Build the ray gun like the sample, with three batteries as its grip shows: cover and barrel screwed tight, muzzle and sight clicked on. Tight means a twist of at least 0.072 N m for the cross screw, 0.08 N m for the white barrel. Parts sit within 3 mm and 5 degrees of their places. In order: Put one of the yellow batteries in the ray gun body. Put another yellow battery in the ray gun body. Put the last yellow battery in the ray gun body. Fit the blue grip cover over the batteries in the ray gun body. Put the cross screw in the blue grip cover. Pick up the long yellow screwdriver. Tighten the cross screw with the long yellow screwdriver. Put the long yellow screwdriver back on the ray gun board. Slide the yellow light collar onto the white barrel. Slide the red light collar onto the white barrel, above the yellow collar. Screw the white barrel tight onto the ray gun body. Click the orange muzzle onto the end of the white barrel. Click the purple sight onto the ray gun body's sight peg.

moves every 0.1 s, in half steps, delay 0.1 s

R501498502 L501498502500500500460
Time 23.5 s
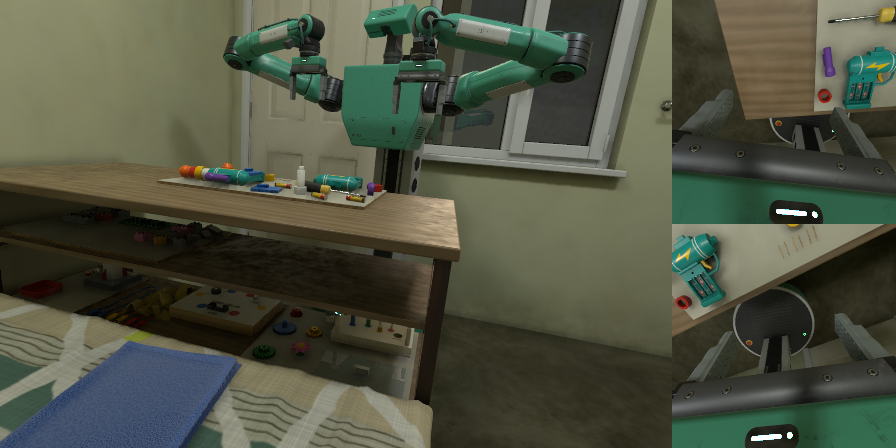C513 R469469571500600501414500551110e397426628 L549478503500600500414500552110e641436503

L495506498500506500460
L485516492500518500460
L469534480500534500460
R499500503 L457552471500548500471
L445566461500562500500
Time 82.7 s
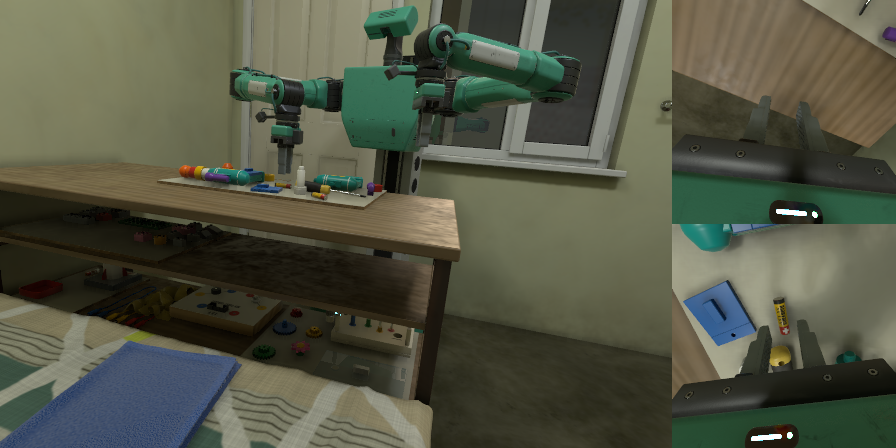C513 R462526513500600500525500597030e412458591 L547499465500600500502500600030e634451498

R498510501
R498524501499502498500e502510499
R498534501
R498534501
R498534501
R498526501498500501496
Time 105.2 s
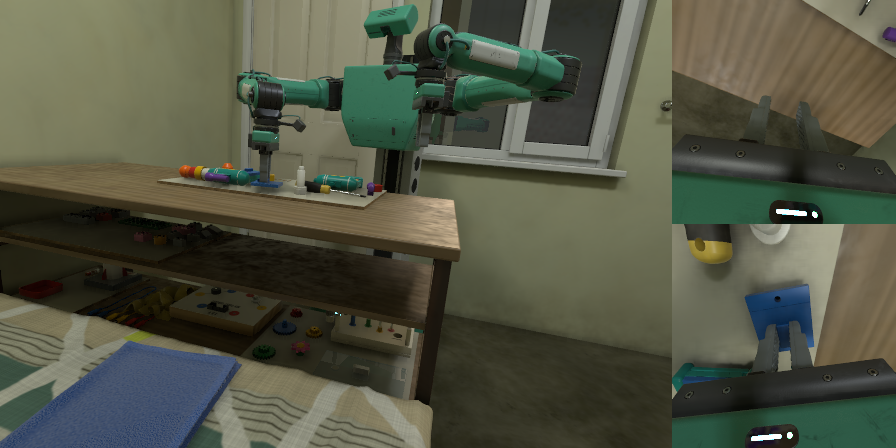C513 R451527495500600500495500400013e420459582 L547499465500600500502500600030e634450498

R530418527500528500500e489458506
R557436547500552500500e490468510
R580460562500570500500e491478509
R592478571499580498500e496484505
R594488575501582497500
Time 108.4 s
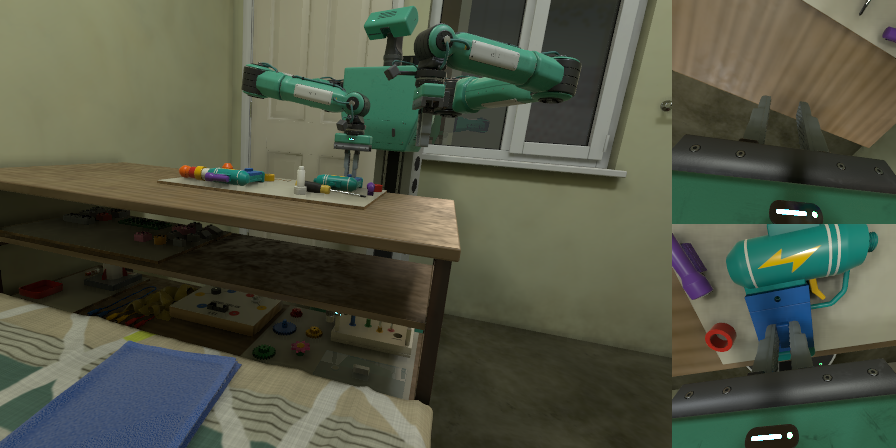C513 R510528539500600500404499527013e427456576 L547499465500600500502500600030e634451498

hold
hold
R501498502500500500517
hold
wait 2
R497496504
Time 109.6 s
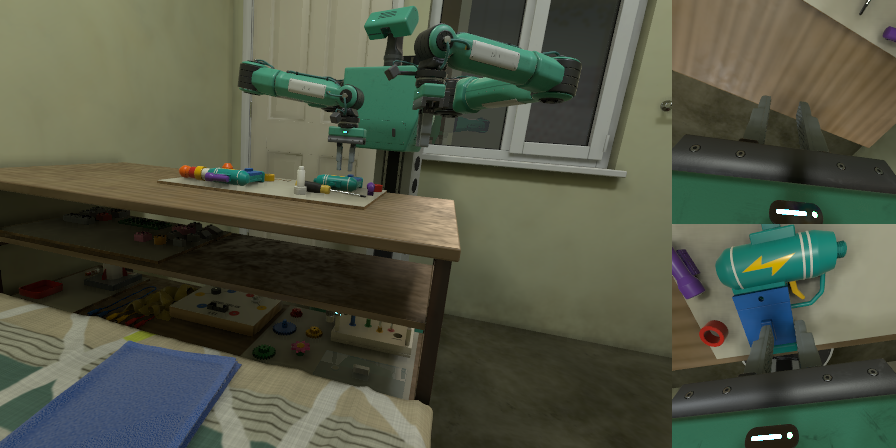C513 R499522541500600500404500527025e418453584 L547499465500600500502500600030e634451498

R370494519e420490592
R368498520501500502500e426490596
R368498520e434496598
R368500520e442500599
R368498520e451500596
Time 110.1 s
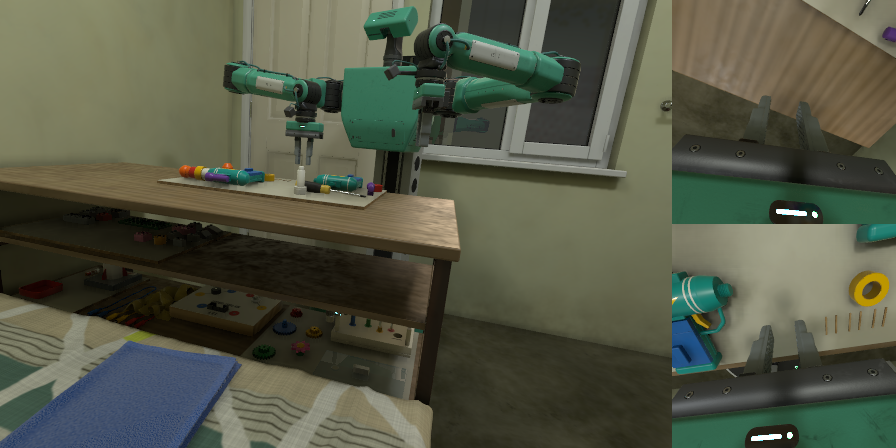C513 R465521546500600500404500527025e400451610 L547499465500600500502500600030e634451498

R364498520e459498594
R365500522e466502593
R368498520e475504581
R367498518e479504577
R367498518e485502567
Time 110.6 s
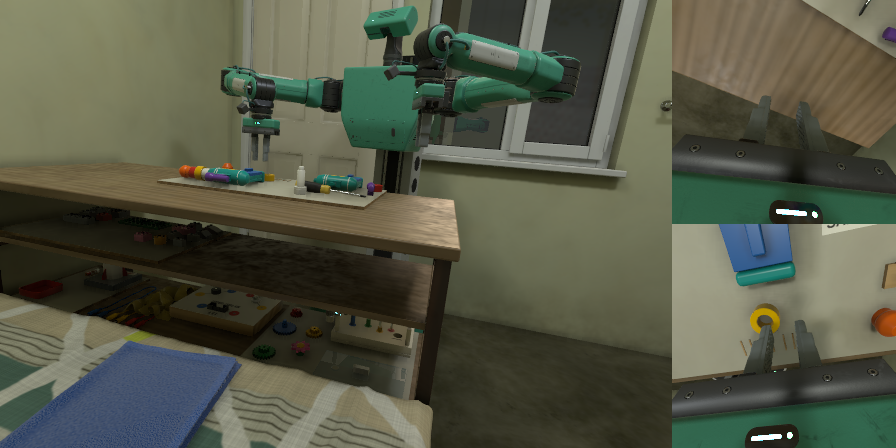C513 R429521551500600500404500527025e391452634 L547498465500600500502500600030e634451498

R368498520e490502558
R379500519e493502547
R397502516
R427510512
R460516505
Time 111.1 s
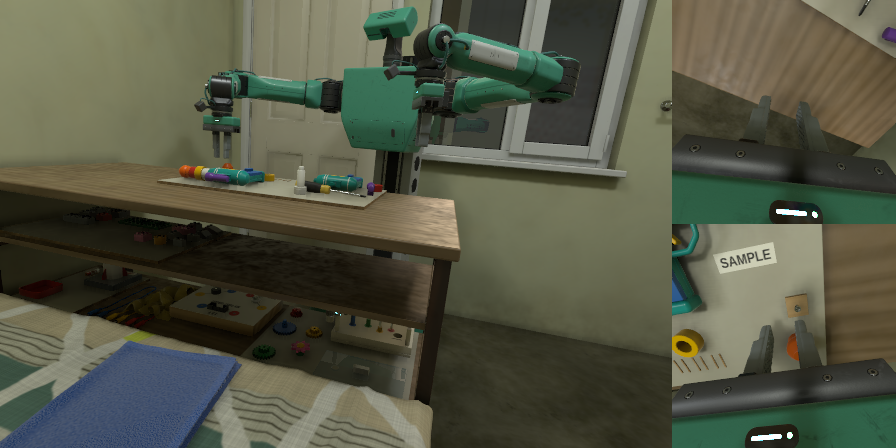C513 R400522555500600500404500527025e389453646 L547498465500600500502500600030e634451498

R483512502
hold
hold
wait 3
R503498501
R504498500
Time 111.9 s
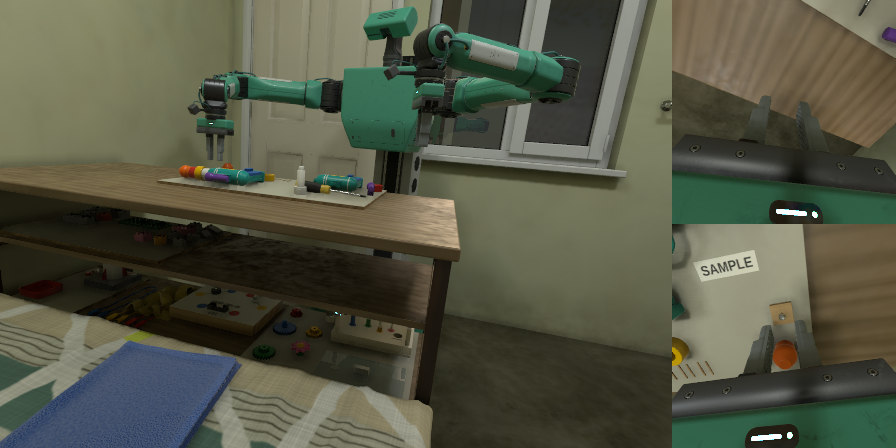C513 R398524555500600500404500527025e389453647 L547498465500600500502500600030e634451498

hold
hold
hold
R501510502
R501522502
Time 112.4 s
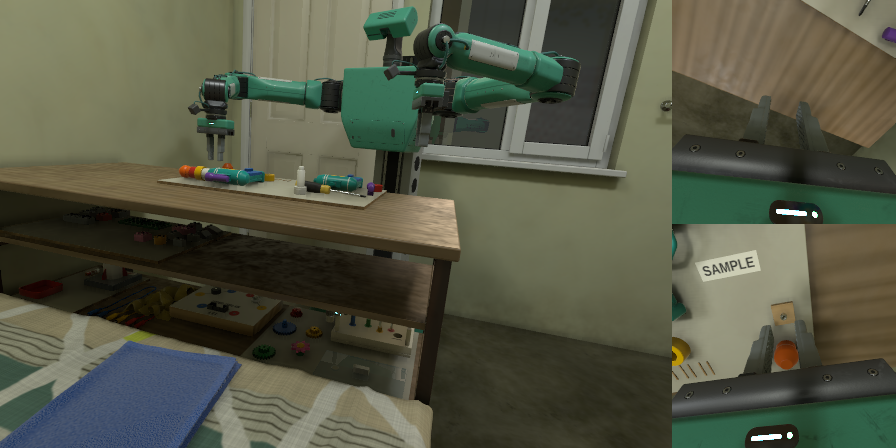C513 R398525555500600500404500527025e389454646 L547498465500600500502500600030e634451498

R501534502
R503536501
R501534502
R501524502500500500497
R501512502
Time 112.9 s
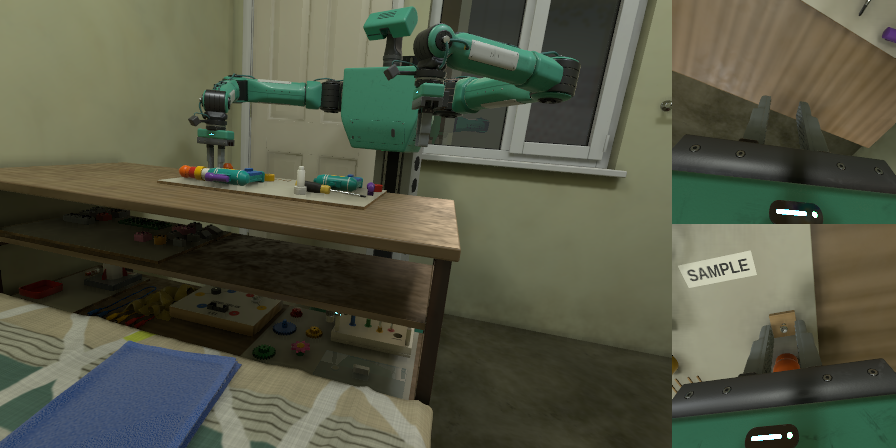C513 R398534555500600500404500527023e389457645 L547498465500600500502500600030e634451498

R503504501500500500497
R501498502500500500497
R501498502500500500497
R501498502500500500497
R501498502500500500497
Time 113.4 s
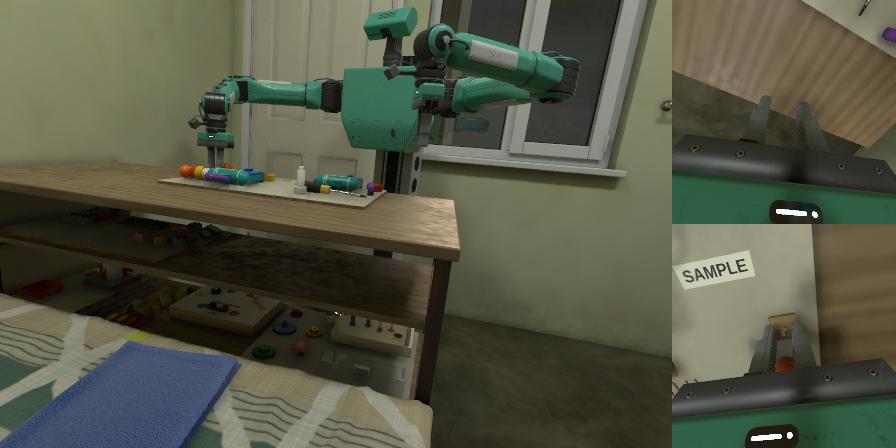C513 R399534555500600500404500527016e389458645 L547498465500600500502500600030e634451498

R501498502500500500497
R501498502500500500497
R501498502500500500497
R501498502500500500497
hold
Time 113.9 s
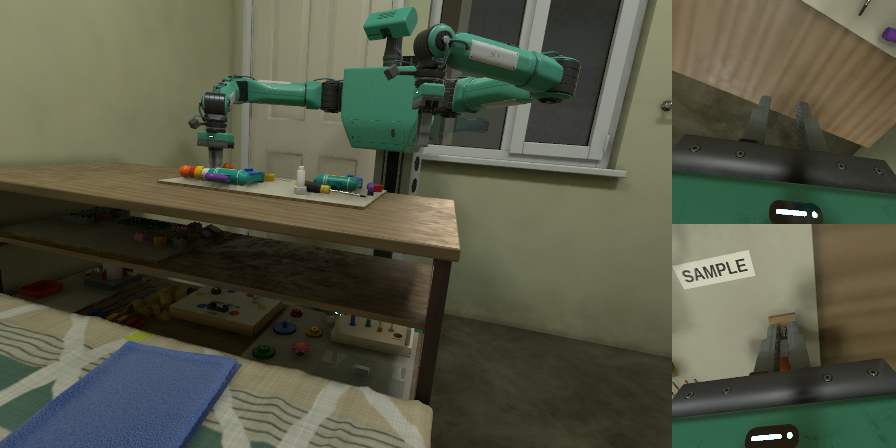C513 R398534555500600500404500527008e389458645 L547498465500600500502500600030e634451498

R503498501500500500497
hold
R501494502
R503480501
R509464500e499484498
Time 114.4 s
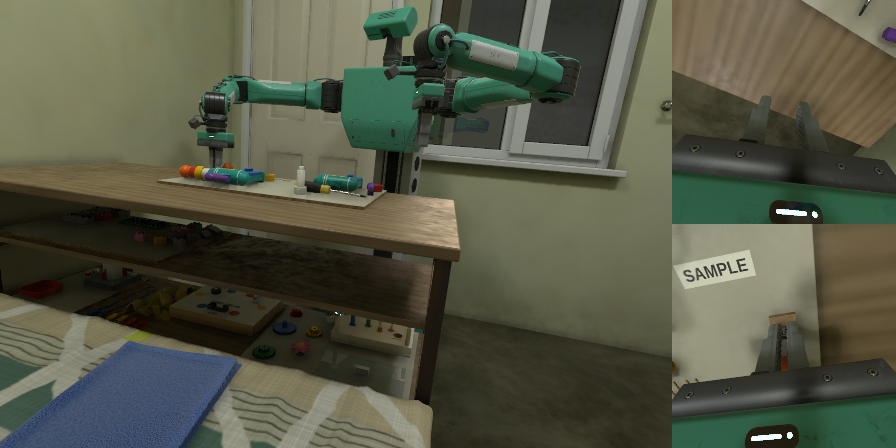C513 R399533555500600501404500527008e389457645 L547498465500600500502500600030e634451498

R531450495e502476490
R557446488
R590460482
R612478477
R620490475e513494434
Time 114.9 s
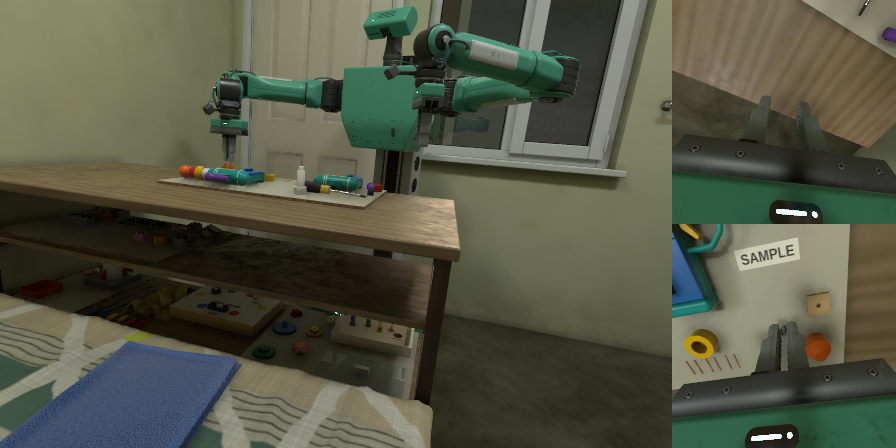C513 R416523551500600500404500527008e390453639 L547499465500600500502500600030e634451498

R623492476e516490428
R625490475
R625490475
R624492477
R621492477e535498413
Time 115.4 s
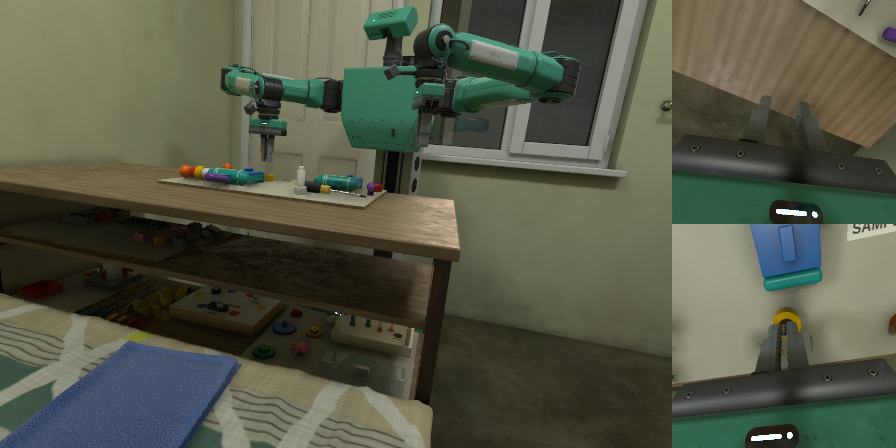C513 R449521544500600501404500528008e396452618 L547499465500600500502500600030e634451498

R625492475e545494406
R625492475e549498408
R621492477e558502408
R621492477e565498409
R621492477497500499500e571500412
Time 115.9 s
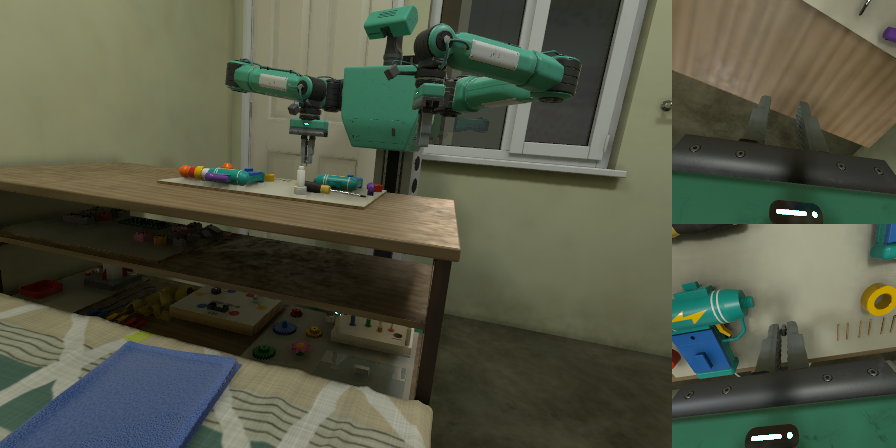C513 R482519536500600501404499528008e410450593 L547499465500600500502500600030e634450498

R619492477e573500420
R605500480
R588510483
R555520489
R524528499
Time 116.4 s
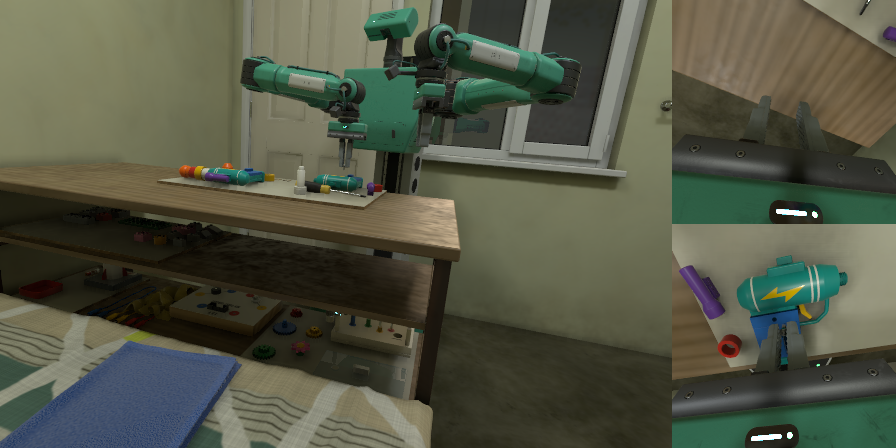C513 R507521531500600500404500527008e427452576 L547499465500600500502500600030e634451498

R505518502
hold
hold
hold
hold
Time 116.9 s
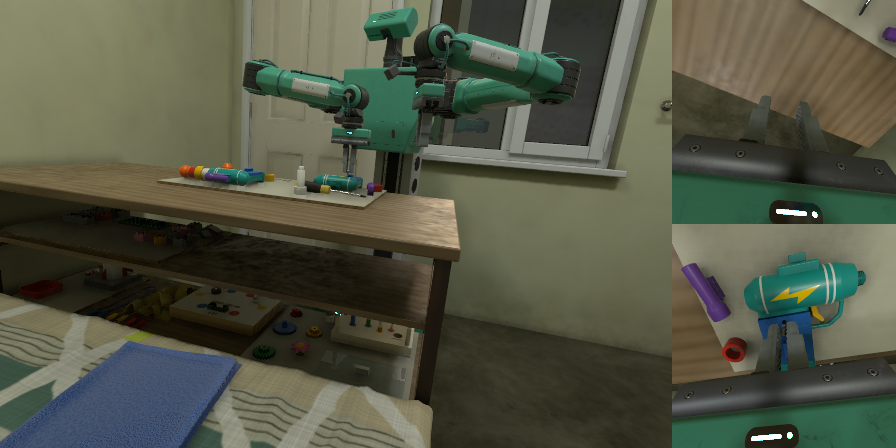C513 R508523531500600500404500527008e428454576 L547499465500600500502500600030e634451498

hold
R497500504
hold
R497498504
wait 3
R499504503
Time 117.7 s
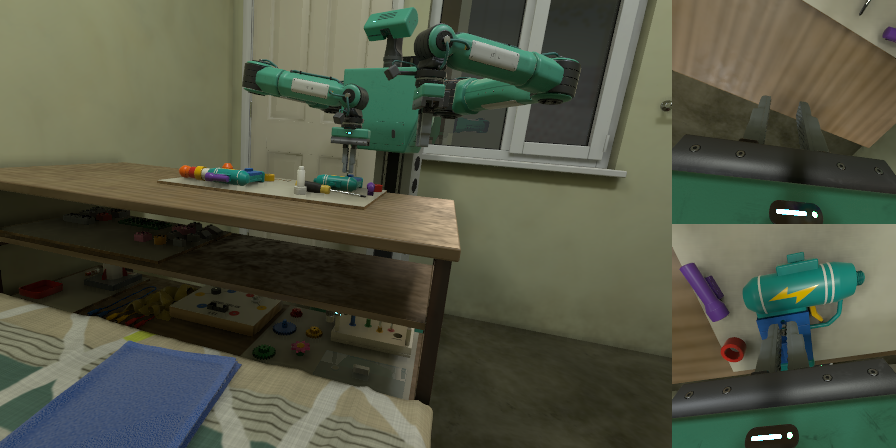C513 R507523531500600500404500527008e428454576 L547499465500600500502500600030e634451498

R499508503
R499510503
R501508502
R501508502
R499508503
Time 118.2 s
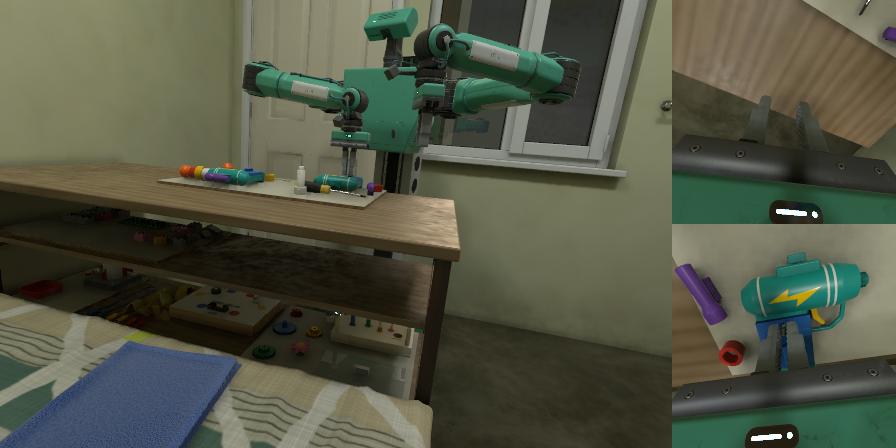C513 R508526531500600500404500527008e428455576 L547499465500600500502500600030e634451498

R499508503
R499506503
R499506503
R499506503
R499498503
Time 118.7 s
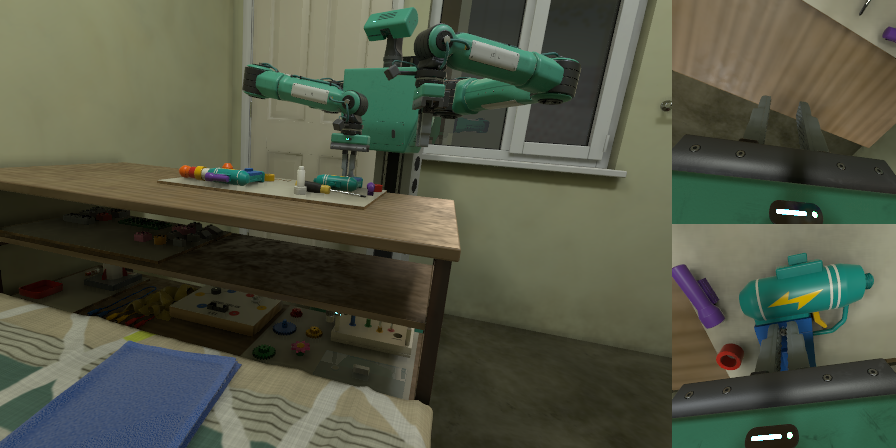C513 R507528531500600500404500527008e428456576 L547498465500600500502500600030e634451498

hold
hold
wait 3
R499498503500500500511
hold
L499498503500500500516
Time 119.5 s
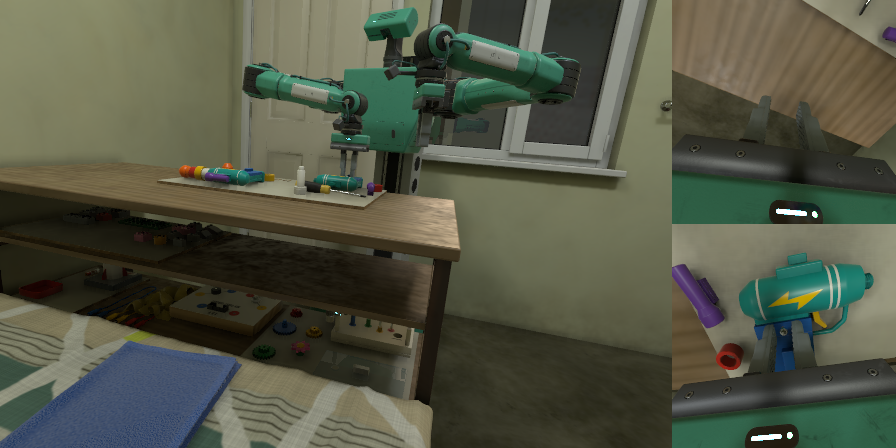C513 R507528531500600500404500527019e428456576 L547499465500600500502500600030e634451498

R496488502497498499500 L490502510500502500500
R490472503497494499500 L475508518
R475452504491486496500 L453518532500506500500
R457434505483474493500 L434526546500508500500
R439420510476464490500 L414534559500510500500
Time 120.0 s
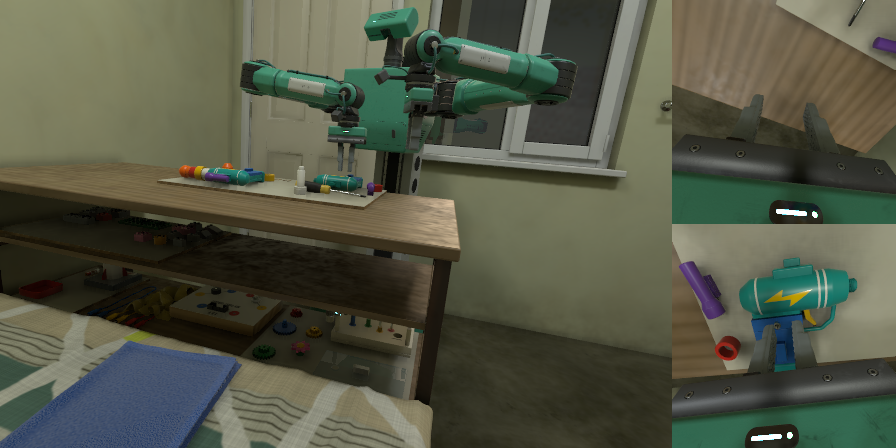C513 R502519531503600493401504517019e421452582 L538503471500600501506499600046e627453495

R427414512474456489500 L403538565498512501500e423512478
R422408512471452488500 L399544570500514500500
R424408511469452489500 L400540567500512500500
R425408513468452487500 L400542567500512500500e402518486
R423404513468450487500e440500618 L400542567498514501500
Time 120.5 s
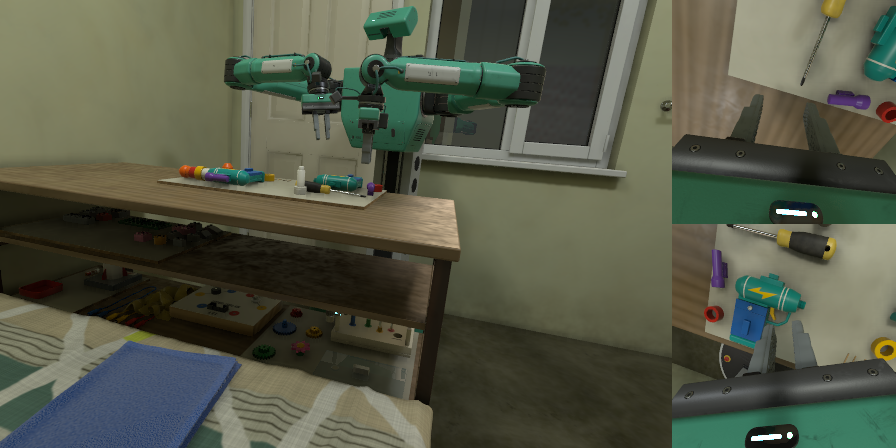C513 R483495534521593472405513472019e400448609 L512514488500600501517499599046e605457491

R423404516469450489500 L407540563498512501500
R424404515469450489500 L419536557498510501500
R426406514471450488500 L443534542500508500500
R426406514470452486500 L464528526
R435414514471456488500 L485518510501502502500
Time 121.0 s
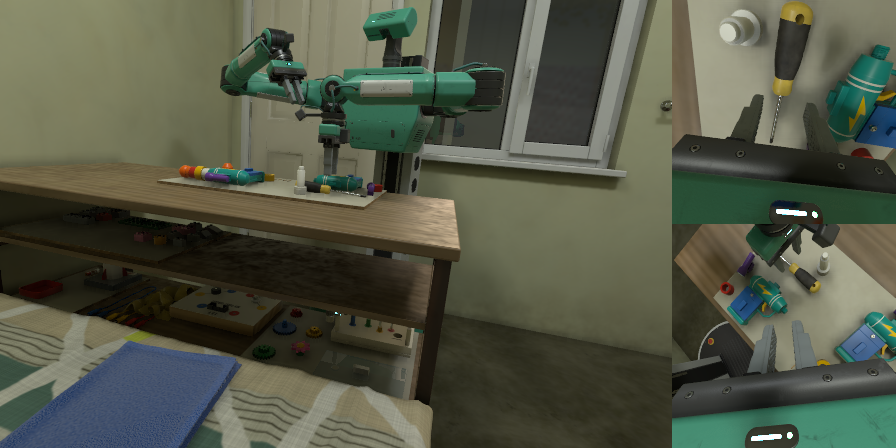C513 R462470538547580462429509430019e391451635 L493524501501600500525500597046e585462491

R444424514475460491500
R458440511481468494500
R474460507486478496500e499500507
R487478505e499500503 L501498502
R497490504497496499500e501498497
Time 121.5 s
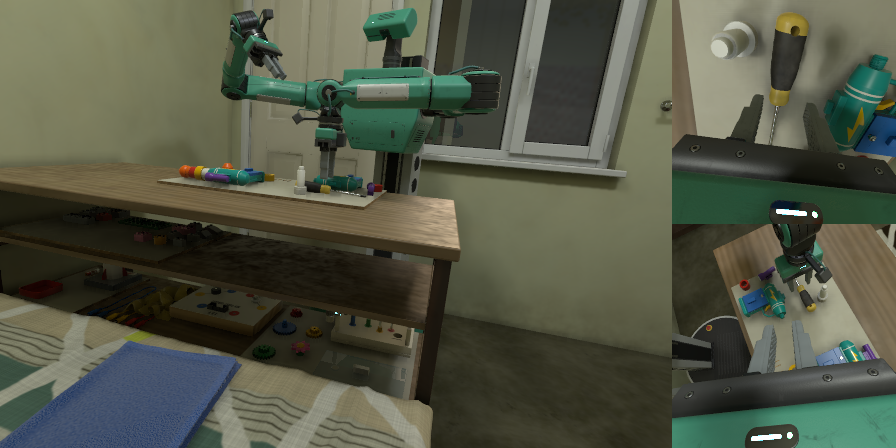C513 R451456540560571463448500414019e390453641 L492525501500600500526500597046e584463491

R503498501e501498497
Re501502497
L502496499
hold
hold
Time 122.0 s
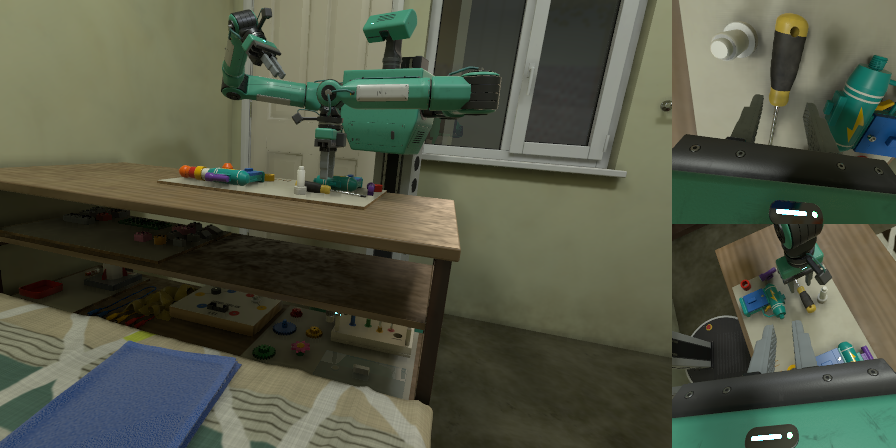C513 R451456540561570464449500414019e390453641 L492525501500600500526500597046e584464491

hold
hold
R507500501 L504500500
hold
R504498500
hold
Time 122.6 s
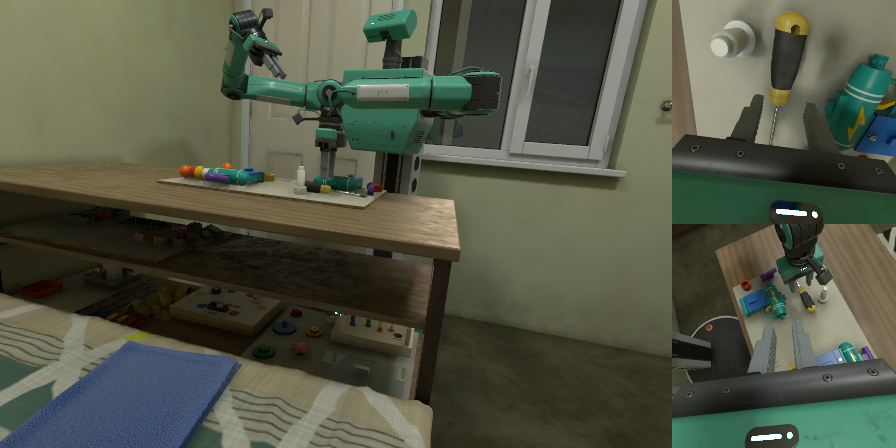C513 R452456540561571464449500414019e390453641 L492525501500600500526500597046e585464491

hold
L500510496
L500522491
L501530493
L501534497
L501534502
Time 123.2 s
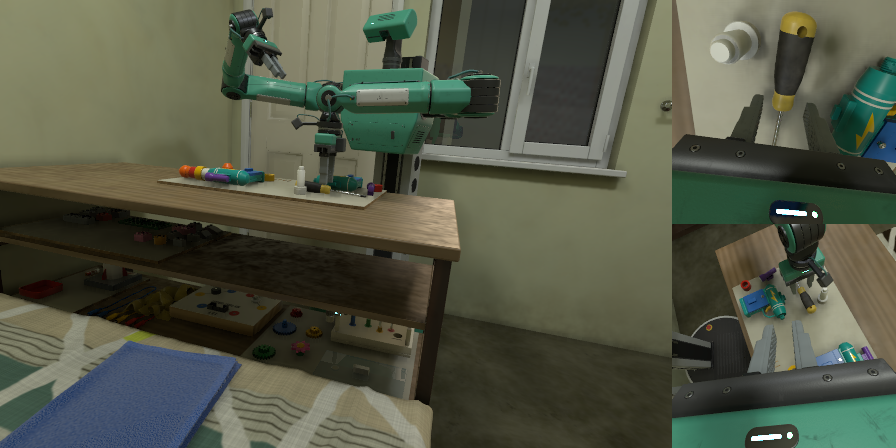C513 R452456540561570464449500414019e390453641 L492530500500600500526500597046e584467491

L502528504500500500460
L503512501498500501460
L503504501498500501466
hold
R504500500500500500537 L503498501
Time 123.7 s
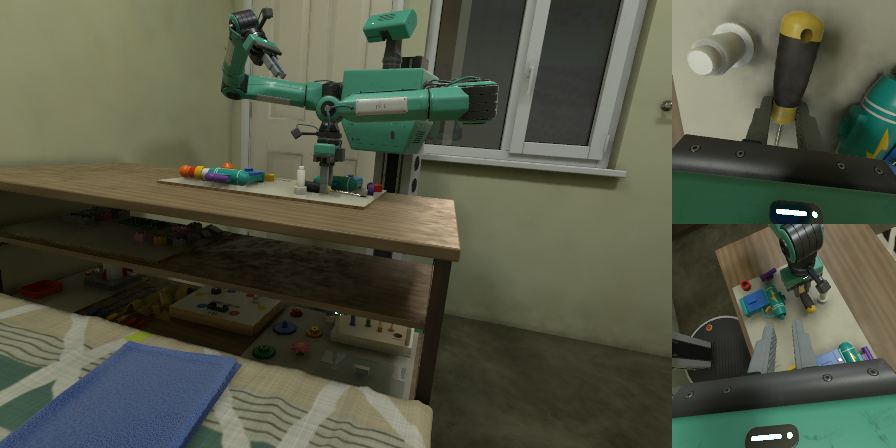C513 R452456540561570464449500414019e390453641 L492535500500600499526501597026e584469492

R512508496 L500482504502502504500
R520518491 L495460512506504511500
R533532485 L486428530511510526500e529484496
R542542478501502502500 L476404549517516541500e547486495
R548548475 L469386562521520552500
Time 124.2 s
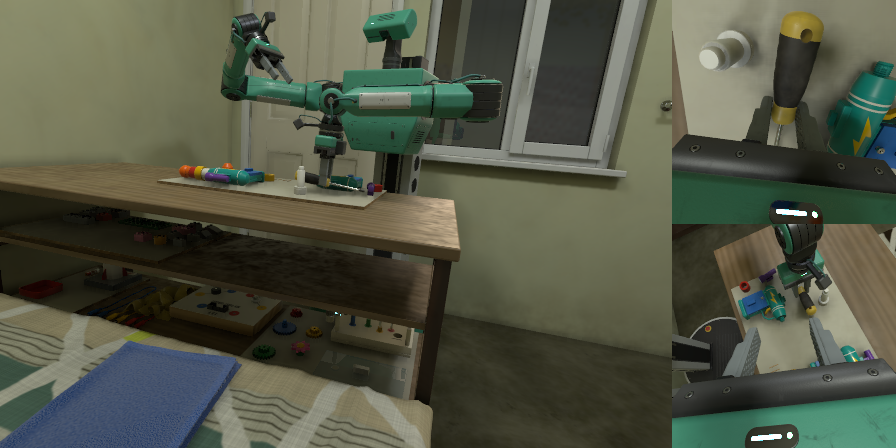C513 R457462537561571464449500414056e391455637 L490525504487599505531499595026e591466491

R544544477 L468380567524522558500
R534536482 L468382567525522555500
R523522488 L471394561522520550500
R512510496 L479422545516514539500e520516503
L486448530511510526500
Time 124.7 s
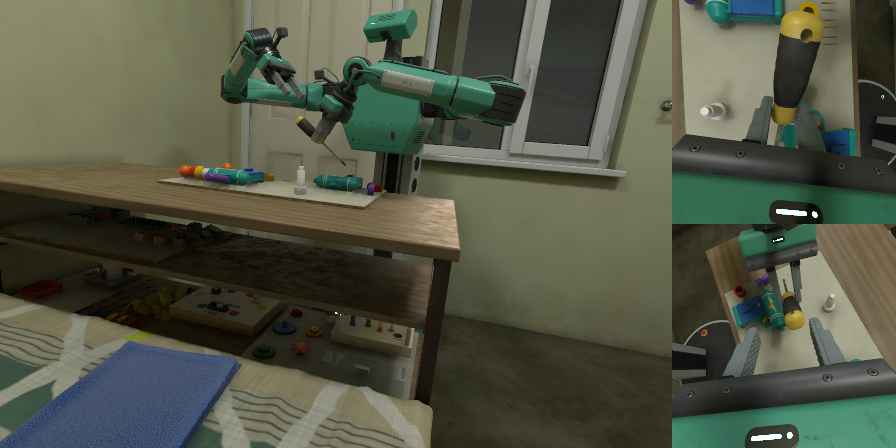C513 R465471532560571464448500414056e392458631 L481496520448580530549499587026e601470491

L493472517507506512500
hold
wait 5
R501498502
hold
hold
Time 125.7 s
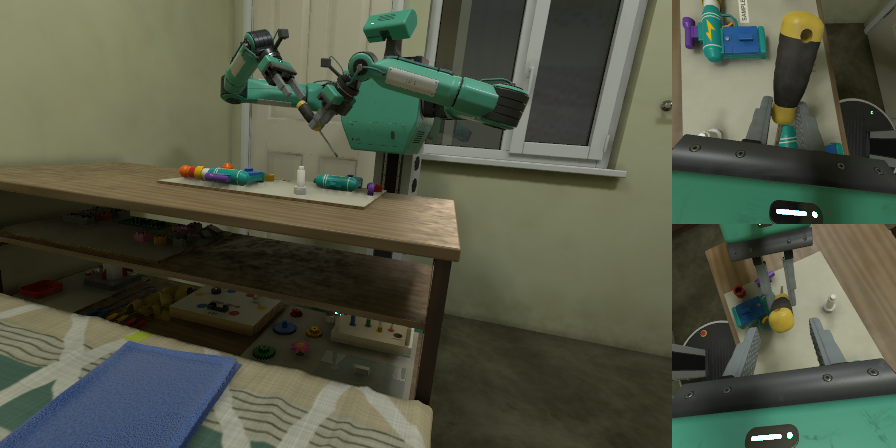C513 R465471532560571464448500415056e392458632 L480491523443575535552500586026e601470491

hold
R509508500500498500500e502498495 Le503494501
R517518498
R526526493 L503498501
R528532489
R531532486
